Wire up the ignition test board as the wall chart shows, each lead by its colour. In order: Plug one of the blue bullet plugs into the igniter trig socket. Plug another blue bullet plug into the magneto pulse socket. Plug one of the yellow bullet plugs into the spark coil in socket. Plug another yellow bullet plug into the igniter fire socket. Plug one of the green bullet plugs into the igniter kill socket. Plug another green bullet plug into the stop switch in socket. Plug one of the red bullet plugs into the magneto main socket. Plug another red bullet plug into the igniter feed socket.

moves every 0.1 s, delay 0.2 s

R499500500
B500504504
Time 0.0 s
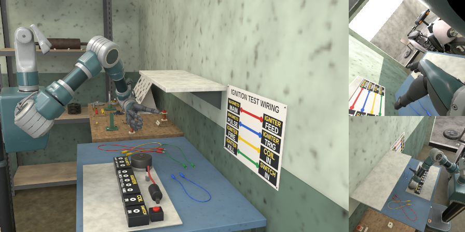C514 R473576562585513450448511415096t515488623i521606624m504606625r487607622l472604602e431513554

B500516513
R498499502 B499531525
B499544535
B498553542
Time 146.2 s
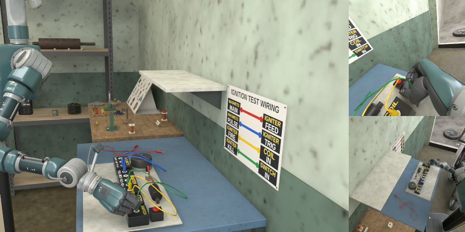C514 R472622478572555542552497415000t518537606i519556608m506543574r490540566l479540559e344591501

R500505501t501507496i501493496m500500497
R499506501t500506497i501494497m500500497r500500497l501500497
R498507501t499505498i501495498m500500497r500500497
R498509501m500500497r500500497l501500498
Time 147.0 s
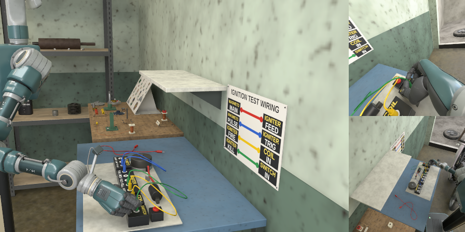C514 R472623478573554542552496415000t519538605i519555607m506543568r490540560l479540555e345591501

R498518501
R499516502t499505498m500501498l500501498
R498518502t499506498i501494498r499501499
R498520502t499507498i501493498m500501499l500501499
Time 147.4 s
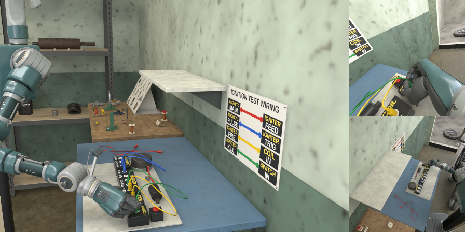C514 R472625478574553542552495415000t520537605i519555606m506544564r491541557l479541552e345591501

R498521501t499508497i501492497m500501499r500501499
R498519502t498509497r500501499
Rt498510497i500491497r500502499
Rt498511496
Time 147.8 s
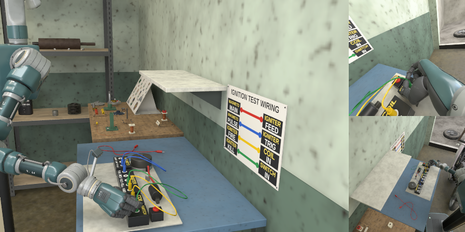C514 R472625478574553541552495415000t521537604i521554605m506545563r490542556l478542551e346591501

Ri501490497
hold
hold
R497510501t498510496i500491497m500500501r500500501
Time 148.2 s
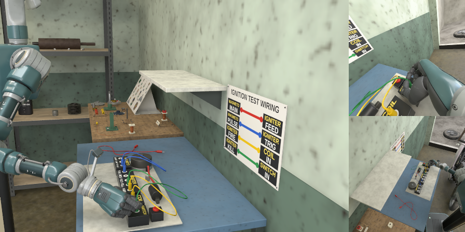C514 R472625478574553541552495415000t520537604i520554605m506545563r490543556l478542551e346591501

R498503501t497504499i499496500m500499505r500499502l501498502
R498503502t498495502i499506502m500499509r500499505l500499504
R498503502t498492503i499510502m500499509r500498505l500498505
Rt498491504i498511502
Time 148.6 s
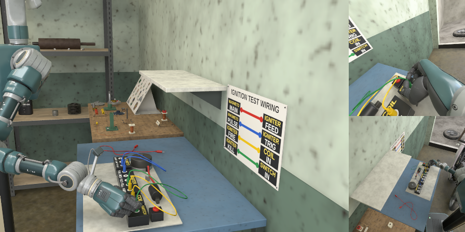C514 R472625478573555542552496415000t519537605i519555606m506544566r490542558l479540552e345591501

Rt498494501r500500502l500500502
Rt500499499i500502500m500500502r500500502l501500502
Ri500499500r500500502
Rr500500502l500500502
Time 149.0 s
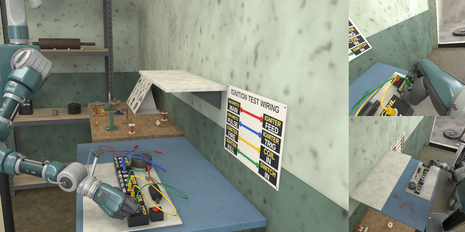C514 R472625478572555542552497415011t517529607i517566608m506543573r490541563l478540557e344591502

Rr500500502l500500502
hold
Rr500499501
R499499501r500499501
R494493498t500502499i501497499m500500499r500499500l500500499
R488485495499499501500t500501500i500499500m499500500l501500500
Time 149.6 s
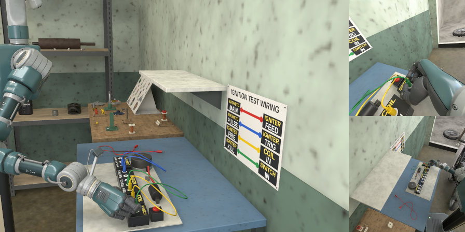C514 R471625478572555542552497415009t518530606i517564608m506543574r490541566l478539560e344591502

R488472497498498504500
R493461503496497506500r500500501
R501457517495495508500
R508459530494494509500m501500500
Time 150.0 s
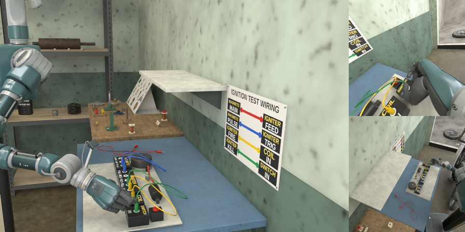C514 R467615477569560542554497416008t518531606i518563608m506543574r490540566l479539560e340586498

R511466541494494508500e513496489
R511476548495493508500
R509484552496492507500
R508490553496492506500
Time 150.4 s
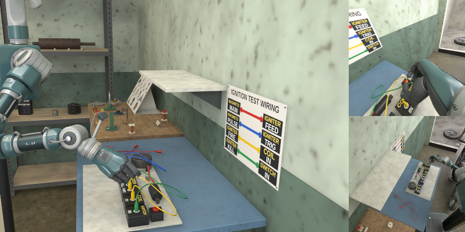C514 R469601493557571541562496421008t518531606i518564608m507543574r490540566l479539560e344584494

R506496554497493505500
R505499555497493505500
R503502555497492505500e521505499
R501504555497492504500e522505499
